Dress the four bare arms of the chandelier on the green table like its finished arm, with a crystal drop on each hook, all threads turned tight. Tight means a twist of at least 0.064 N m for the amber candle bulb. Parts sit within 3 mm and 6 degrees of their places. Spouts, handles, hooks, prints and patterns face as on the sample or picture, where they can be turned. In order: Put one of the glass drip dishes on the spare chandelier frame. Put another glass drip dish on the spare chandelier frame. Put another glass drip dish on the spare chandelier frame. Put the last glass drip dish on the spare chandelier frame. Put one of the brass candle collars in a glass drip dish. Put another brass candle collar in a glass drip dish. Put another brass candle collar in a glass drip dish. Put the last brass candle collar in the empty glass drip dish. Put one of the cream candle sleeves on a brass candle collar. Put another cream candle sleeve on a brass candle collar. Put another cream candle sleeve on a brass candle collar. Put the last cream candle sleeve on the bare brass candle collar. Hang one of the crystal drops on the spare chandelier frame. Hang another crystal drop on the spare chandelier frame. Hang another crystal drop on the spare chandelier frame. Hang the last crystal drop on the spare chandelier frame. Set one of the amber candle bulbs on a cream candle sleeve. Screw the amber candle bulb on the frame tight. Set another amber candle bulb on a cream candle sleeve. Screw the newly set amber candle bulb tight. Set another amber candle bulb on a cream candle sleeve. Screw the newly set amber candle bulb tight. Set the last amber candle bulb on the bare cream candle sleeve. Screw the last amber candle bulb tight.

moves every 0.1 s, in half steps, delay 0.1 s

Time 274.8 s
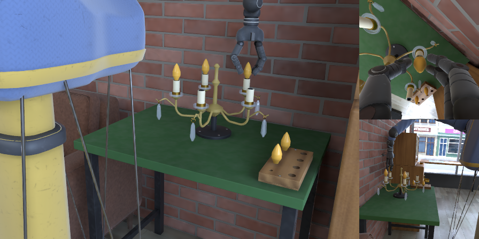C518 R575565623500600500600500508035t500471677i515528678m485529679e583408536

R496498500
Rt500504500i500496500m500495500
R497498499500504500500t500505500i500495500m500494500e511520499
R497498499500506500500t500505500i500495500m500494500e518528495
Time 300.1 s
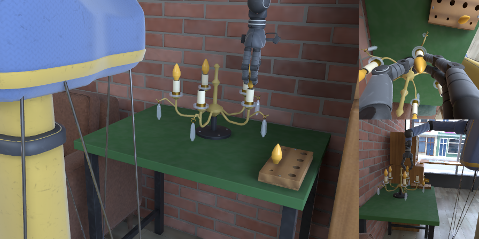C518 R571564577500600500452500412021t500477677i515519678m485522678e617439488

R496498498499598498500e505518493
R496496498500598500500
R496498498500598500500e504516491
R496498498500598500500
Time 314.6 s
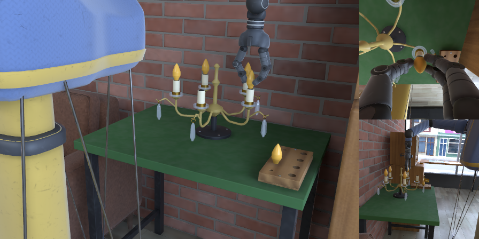C518 R570565577500600500580500440023t500477676i515521678m485524678e615431492

R499498498500598500500m500491497
R499498498499598498500e507522492
R499498498499596498500t500509497
R498498497499594498500e502512496
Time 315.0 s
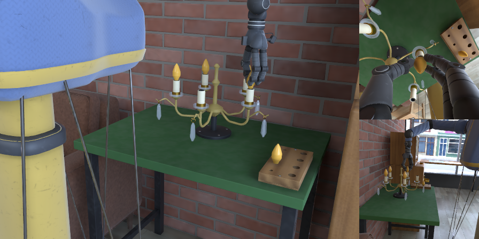C518 R571565577500600500521500402021t500478676i515520677m485523678e616435490

R498498497500592500500e502502495
R498498497500592500500
R498498497500596500500e503514494
R498498497499598498500
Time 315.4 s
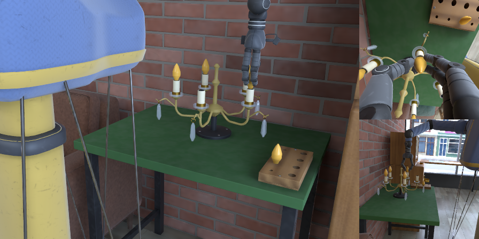C518 R571565577500600500454500411021t500478676i515520678m485523678e617437489

R496498498499598498500
R496498498500598500500e503520494
R495498496500598500500
R495498496500598500500
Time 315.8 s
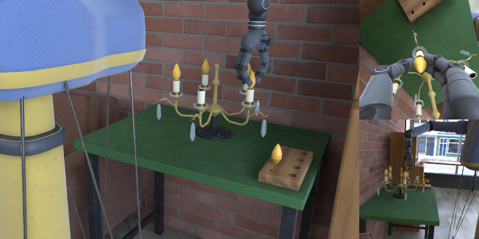C518 R571565576500600500407500463021t500478676i515520678m485523678e617440487

R496498498500598500500e503520494
R495498498500596500500
R495498498500592500500
R495498498500586500500e503514494
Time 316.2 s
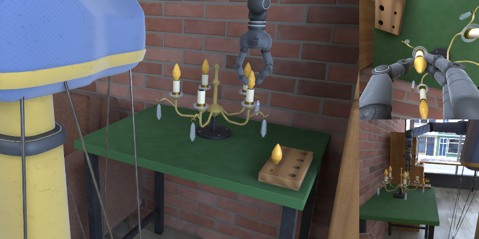C518 R571566576500600500406500533021t500478676i515520678m485523678e618443486

R495498498500580500500e498496504
R495498498499574498500
R496498500500568500500
R496498500500564500500e503510494
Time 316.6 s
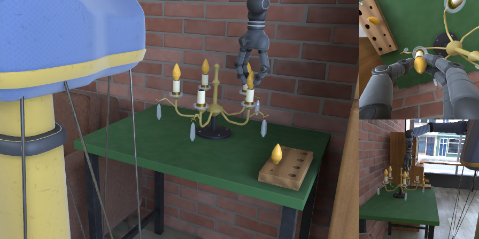C518 R570566575500600500440500580021t500478676i515519677m485523678e618444486

R498496501500560500500e498494504
R498496501500546500500i500499499m500490497e498482504
R499496503500530500500e498482504
R501496502500520500500
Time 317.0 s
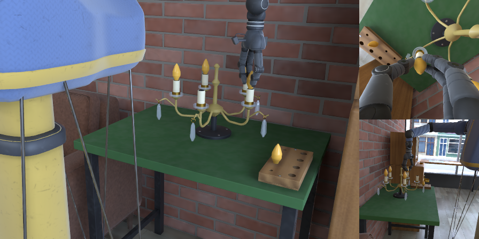C518 R570566575500600500477500597020t500478676i515516677m485524678e618443487

R500496500500518500500t500510497m500488497
R500498500500518500500
R500498500500518500500
R497496499500498500500
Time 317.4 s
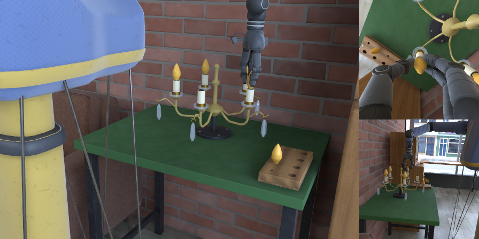C518 R570566576500600500490500600020t500478676i515518676m485524678e618442487

hold
hold
hold
hold
R497498499500510500500
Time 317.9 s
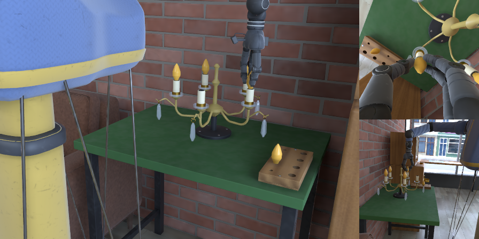C518 R570566576499600500489500599020t500478676i515519677m485524678e618442487

R496498500500520500500
R496498500500524500500
R497498499499524498500
R497498499499524498500
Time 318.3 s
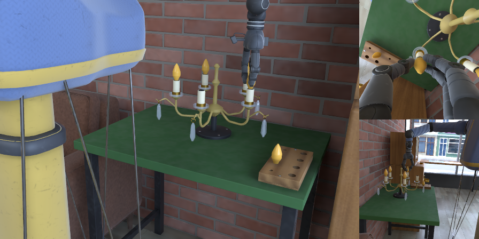C518 R570566576499600500500500600020t500478676i515518676m485524678e618443487

R498498501500520500500e501504497
R500498500500512500500
Ri500500501m500487496
hold
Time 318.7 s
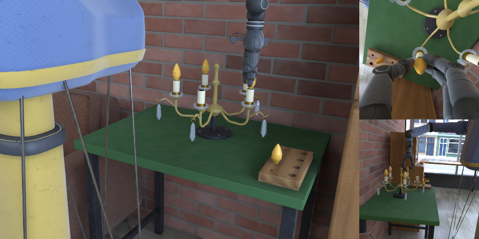C518 R569566576499600500513500599020t500479676i515517676m485524678e618443487

hold
R499496498t500505498m500493498
R499494498t500501500i500500499m500500501
R499484498t500498500i500502500m500501500e499486498
R500470500t500497500i500503500m500502500e497468499
R498444501t500496500i500503500m500503499e495444496
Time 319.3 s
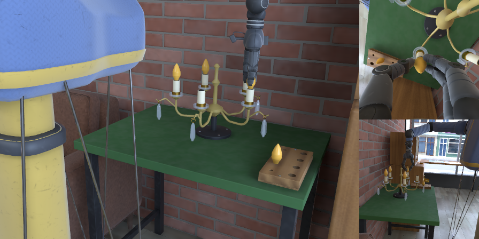C518 R570564576500600500514500599023t500477677i515520677m485526679e618442487

R497424499t500492500i500508500m500507499e493442492
R497422495500498500500t500485500i500517501m500514500e496454484
R499436487500492500500m500510500e503484473
R506462467500482500500t500491500i500511501e510506457
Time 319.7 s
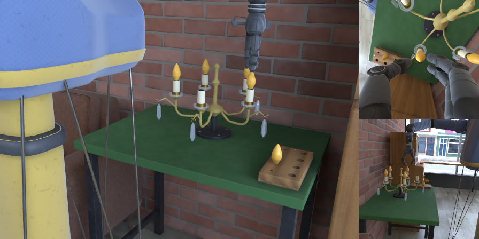C518 R570550575500600500513500599045t500466677i515531678m485535679e617431485

R514488444500470500500e514508439
R518508418500456500500
R521520403500444500500
R521532399500436500500
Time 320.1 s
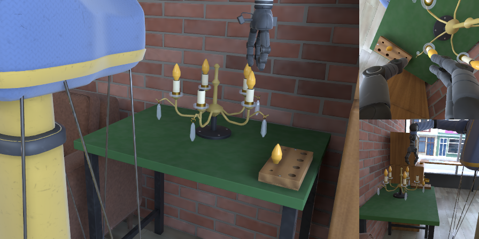C518 R573549562500600501487499599056t500460677i515538678m485539679e619431472

R521542403499434498500
R520552409497432499500e509532414
R517558412497432499500e505532419
R517566417500432500500e503538416
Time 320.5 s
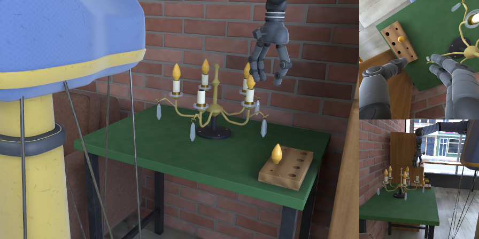C518 R578559541500600500441500581056t500460677i515538678m485539679e622438452

R517572419500432500500e500546419
R517574424500432500500e498540428
R514580428499432498500
R510580441502434499500
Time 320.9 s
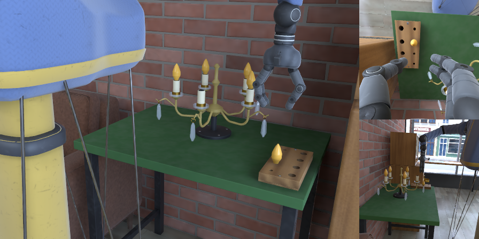C518 R583575525499600500410500543056t500460677i515538678m485539679e622446437

R508580454502436499500
R505570472500444500500e498542476
R500556488500454500500
R497538499502468499500
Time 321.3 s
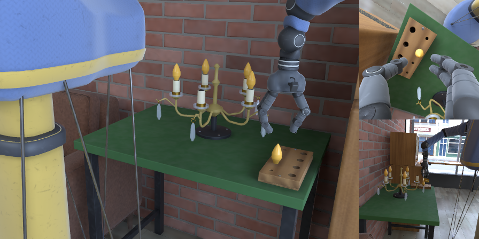C518 R585591517499600500400499501056t500460677i515538678m485539679e622454430

R496522500502480499500
R497508499
Re498520488
Re498518488
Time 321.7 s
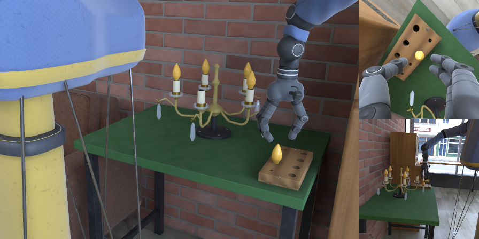C518 R585596517500600500401500488056t500460677i515538678m485539679e622457431

R497498499e497514490
hold
hold
R497514499t500505500i500495500m500495500
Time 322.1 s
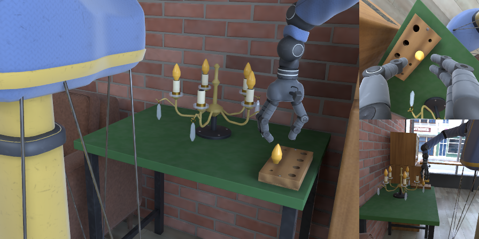C518 R585596517500600500401500488056t500460677i515538678m485539679e622459429

R496532500m500494500
R497544502t500505500i500495500
R497544502t500505500i500495500m500494500
R497542499t500505500i500495500m500494500
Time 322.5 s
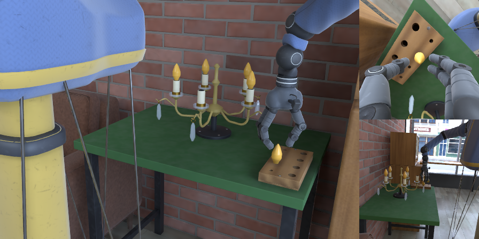C518 R585604517500600500401500488046t500465677i515533678m485533679e622462432

R496536498t500505500i500495500m500494500
R497526499t500505500i500495500m500494500e500508509
R497516499t500505500i500495500m500494500
Rt500505500i500495500m500494500
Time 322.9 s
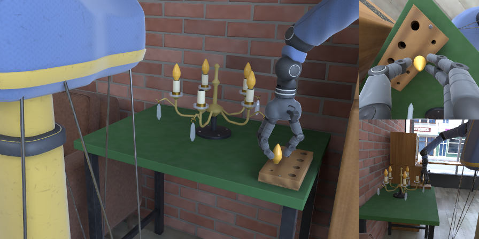C518 R585611517500600500401500488033t500471677i515527678m485526679e622465435

Rt500505500i500495500m500494500
R497498499t500505500i500495500m500494500
R497498499t500501500i500495500m500499500
R497498499499500498500i500495500m500499499
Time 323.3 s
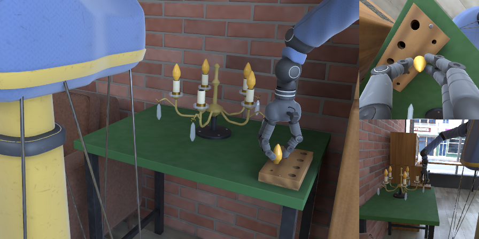C518 R585612517500600500401500488023t500476677i515521678m485522679e622465435

Rt500502499i500499500m500497499
Rt500506498i500498499m500494498
Rt500509497i500496498m500492498
Rm500493498
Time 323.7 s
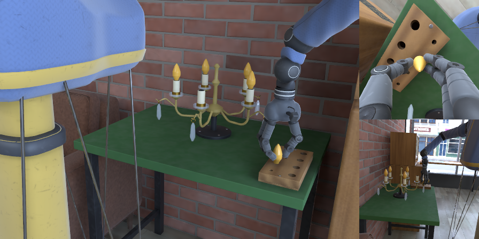C518 R585612517500600500401500488022t500476677i515520678m485521679e622465436

hold
Rm500493498
hold
R497494499i500495499
R497486499t500508498
R497478499m500492498
R497470499i500495498
R497462502500496500500t500509497
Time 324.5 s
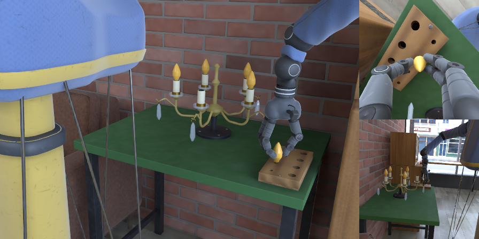C518 R585610517500600500401500488021t500476677i515520678m485521679e622464435

R489454509500488500500
R478450517500478500500
R461448529500462500500
R447444541500448500500e503478551
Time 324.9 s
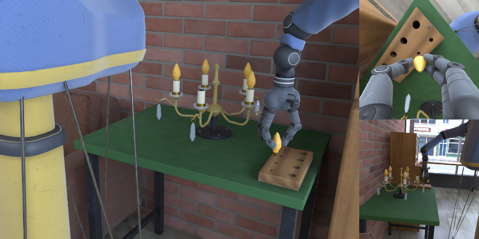C518 R583601519500600500402500480021t500477677i515520678m485521679e622461434

R441444547498432501500e507472565
R440446548498420501500t500510497i500494498m500491497e506470572
R437448547500410500500e502474572
R438446549500406500500e498474574
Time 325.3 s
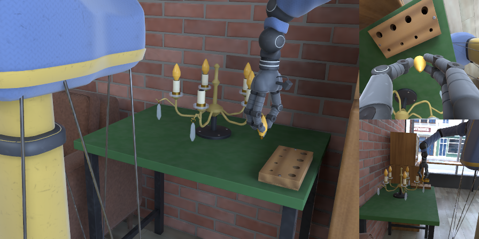C518 R571590528500600500422500437021t500477677i515520678m485521679e623456447

R437448547500404500500e495474576
R437448547500404500500e491472578
R438448549500404500500e490466577
R436448550498404501500e489466578
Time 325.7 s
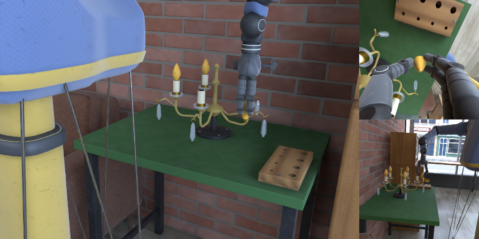C518 R559580538501600500481500402021t500477677i515520678m485521679e622449465

R436450550498404501500e484466581
R437450547500404500500e481464575
R437450547501404502500e478462570
R437450547501404502500e473464570
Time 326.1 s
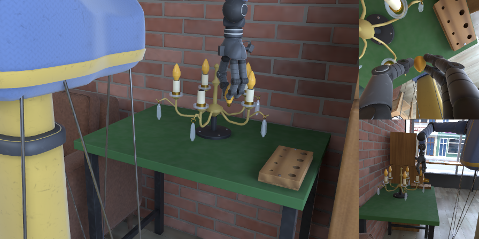C518 R546569549501600500550500413021t500477677i515520678m485521679e618441484

R438452549498404501500e475466569
R440454548500406500500e473466566
R447462541500412500500e474470556
R455470535501420502500e476476543
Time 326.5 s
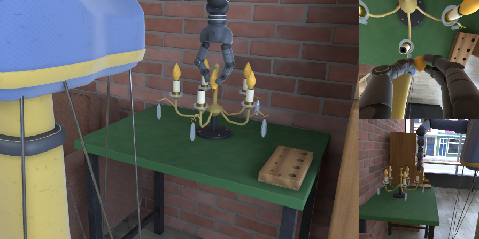C518 R533560559501600500594499466021t500477677i515520678m485521679e612433500

R462482526499434503500
R471494518500448500500
R484504509500466500500
R493510504501480502500
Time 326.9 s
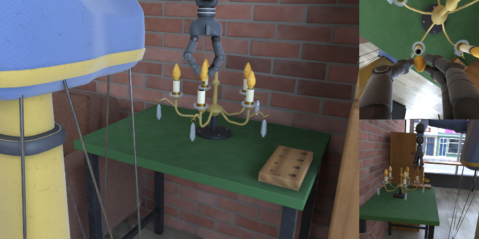C518 R526556565500600500599500515021t500477677i515520678m485521679e607428510

R497506499501490502500
hold
hold
hold
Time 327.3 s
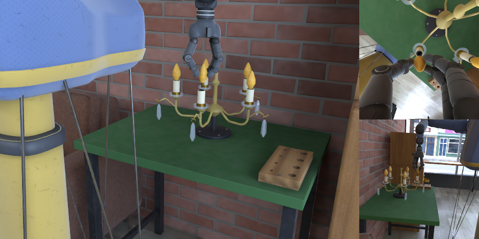C518 R525557565500600500597500525021t500477677i515520678m485521679e607430510

R494502506499500498500
R493508511498500497500
R492514509
R494516506
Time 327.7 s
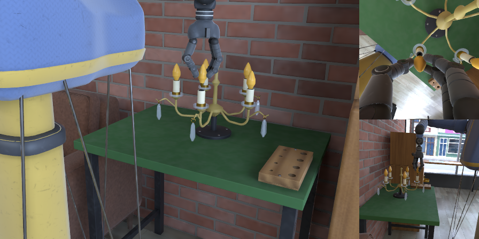C518 R525558567501600499597499525021t500477677i515520678m485521679e606430513

R496516500
R497514499
R497512499
R497508499
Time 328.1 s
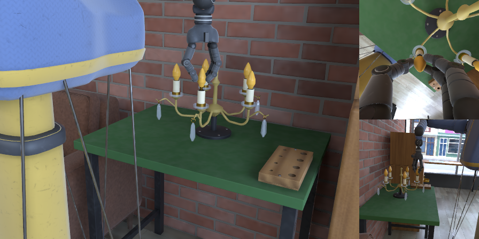C518 R524562567501600499597499525021t500477677i515520678m485521679e605433515

hold
R496502500
hold
hold
R497502499500516500500e499500498
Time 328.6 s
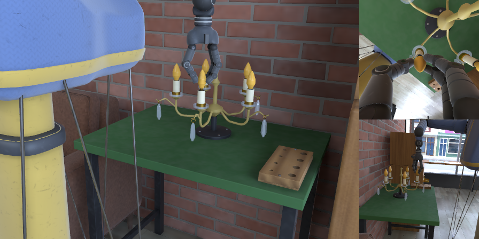C518 R524563567501600499597499525021t500477677i515519678m485521679e605434515

R497502499502534499500
R497502502502558499500
R498502501502578499500
R498502501502592499500e507516492
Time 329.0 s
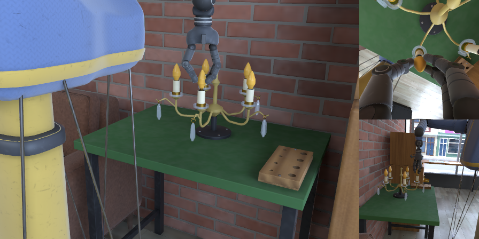C518 R525563567501600500600499495021t500477677i515519678m485521679e605434515

R498502501502598499500
R498502501500600500500
R498502501500602500500e507516492
R500502500501602497500
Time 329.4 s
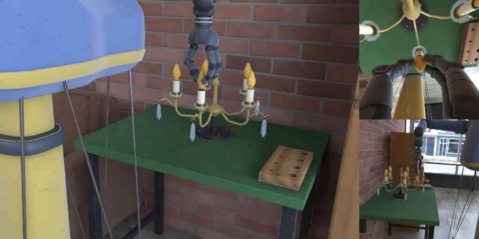C518 R525563568501600499573499431021t500477677i515520678m485521679e606437514

R499502498501602497500
R499502498502602499500e507516489
R499502498502600499500
R499502498502598499500
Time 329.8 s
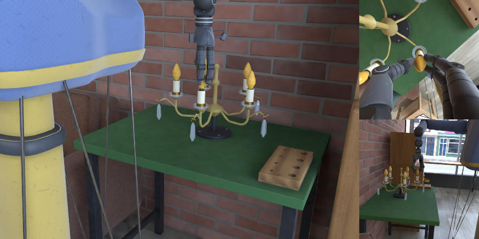C518 R525563568501600499508499400021t500477677i515520678m485521679e607439513

R498502497502598499500e506516490
R498502497501598497500
R496502498501598497500
R496502498502598499500e505516493
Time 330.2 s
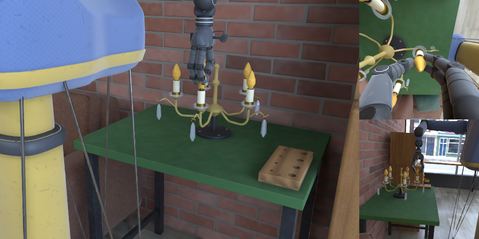C518 R525563567502600499441500419021t500477677i515519678m485521678e608441513

R496502498502598499500
R496502498500598500500
R496502498500596500500e502516495
R496502498501596497500
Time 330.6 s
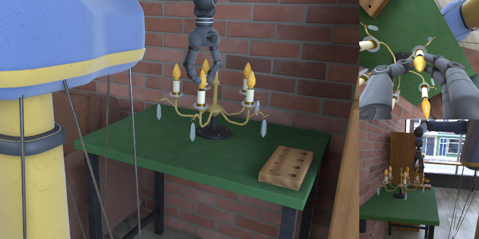C518 R525563567501600499403501477021t500477677i515519678m485521678e609444512

R495502498501594497500e502496499
R495502498502594499500e497474502
R495502498502594499500
R495502498500594500500e499500498
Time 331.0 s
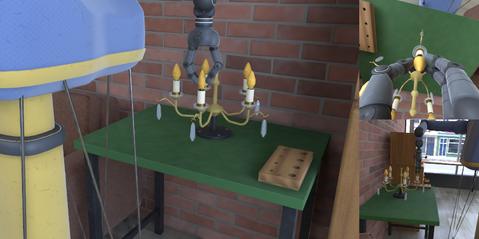C518 R525563567502600500410502543021t500477677i515519678m485521678e608442513

R495502498500596500500
R495502498502596499500
R495502498502596499500e505516493
R495502498502596499500
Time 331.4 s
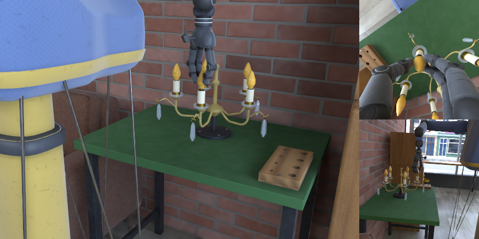C518 R525564567502600500458501591021t500477677i515519678m485521678e608442513

R494502501500586500500e498486501
R496502500500568500500e492470507
R496502500500542500500
R496502500500518500500
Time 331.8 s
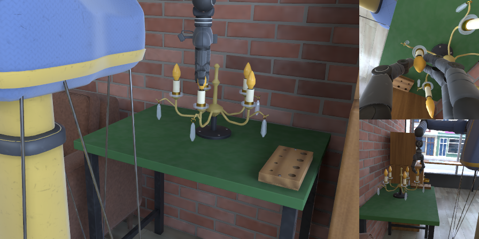C518 R525564567502600499512501599021t500477677i515519678m485521678e607439514

hold
hold
R497498499
hold
hold
